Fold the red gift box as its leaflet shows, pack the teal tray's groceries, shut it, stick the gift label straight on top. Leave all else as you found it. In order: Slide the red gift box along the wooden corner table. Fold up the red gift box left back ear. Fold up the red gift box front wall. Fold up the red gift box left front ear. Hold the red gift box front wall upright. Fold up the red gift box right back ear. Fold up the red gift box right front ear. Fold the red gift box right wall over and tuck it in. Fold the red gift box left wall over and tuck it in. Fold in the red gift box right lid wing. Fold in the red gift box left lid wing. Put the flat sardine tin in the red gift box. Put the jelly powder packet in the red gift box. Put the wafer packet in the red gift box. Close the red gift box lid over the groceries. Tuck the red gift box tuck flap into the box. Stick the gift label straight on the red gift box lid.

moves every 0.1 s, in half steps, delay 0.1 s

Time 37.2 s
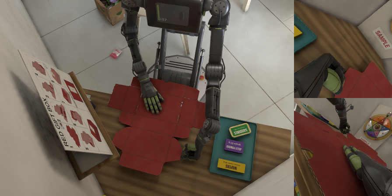C565 R474883413518591463528459413031t556604574i527645595m504656599r482647594l460624583e438855523 L505858328408537489468442575000t521456580i517452624m506456575r490460566l478461560e552829428

R500528504i500493507m500491510r499491510 Li501504499
R502528500m500491510l500495505
R505530494i500494507m500490510r500490510 Li500502499
R507530489m500491510r500490510l500496505e501502468
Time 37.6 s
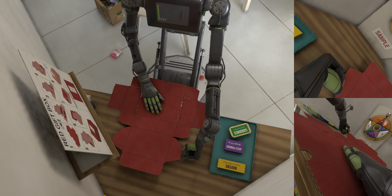C565 R475883412518591462527458413029t556604574i527643597m504654601r482646596l460622585e438855522 L505858329408537489468442575000t521456580i518453624m506456575r490460566l478461560e552829428

R507530487e496500463
R507532487m500492509r500491510e494500463 Li500504499
R505532490l500496505e493500467 Li500504499
R502532500r500491509e496500477
